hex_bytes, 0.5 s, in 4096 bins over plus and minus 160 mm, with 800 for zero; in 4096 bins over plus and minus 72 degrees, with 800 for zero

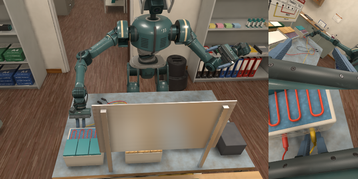R -285 867 682, 3 84 -54, -100 -1 -7, 17. L 441 547 924, -92 9 -37, -38 -37 85, 110. Base. Camera 913, 1 64 77, 100 -1 0

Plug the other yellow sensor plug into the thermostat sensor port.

80B8017128088117F6C2D7B17D57FA86E80D7B55D1800800800
